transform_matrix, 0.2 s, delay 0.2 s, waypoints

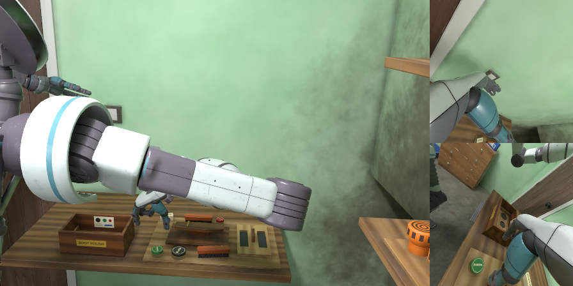R 474 -211 134, 22 -3 -97, 7 100 -2, 62, tips 21 2 153, 21 114 155, 9 54 93. L 708 157 558, 15 -97 -20, -92 -21 34, 119, tips 21 13 152, 30 -130 154, 6 -130 154. Camera -679 -621 811, 94 15 -29, 17 -98 3
right matrix: -0.973 0.074 0.221 0.474 0.069 0.997 -0.034 -0.211 -0.222 -0.018 -0.975 0.134; gripper: 0.062; thumb: 0.021 0.002 0.153; index: 0.021 0.114 0.155; middle: 0.009 0.054 0.093
left matrix: 0.375 -0.915 0.148 0.708 -0.132 -0.210 -0.969 0.157 0.918 0.343 -0.199 0.558; gripper: 0.119; thumb: 0.021 0.013 0.152; index: 0.030 -0.130 0.154; middle: 0.006 -0.130 0.154

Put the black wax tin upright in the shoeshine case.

right matrix: -0.948 0.158 0.275 0.476 0.152 0.987 -0.043 -0.293 -0.278 0.001 -0.961 0.105; index: 0.021 0.115 0.155; middle: 0.009 0.054 0.092
left matrix: 0.378 -0.913 0.151 0.707 -0.134 -0.215 -0.967 0.157 0.916 0.346 -0.203 0.559
